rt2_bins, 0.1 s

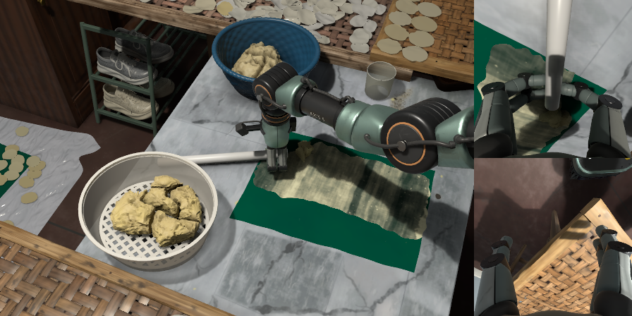R 410 -362 93, 0 0 -100, 0 100 0, 126, tips 0 -75 146, 12 74 147, -12 74 147. L 596 467 1, 6 -2 -100, 95 -32 6, 13, tips 0 16 128, 12 -15 129, -12 -15 129. Camera -95 781 928, 60 -20 -77, -36 -93 -5

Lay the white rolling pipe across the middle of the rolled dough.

0 128 128 128 128 128 128 0 128 128 128 128 128 128 128 128 128 129 127 142 132 127 128 255 128 128 128 128 128 128 128 128 128
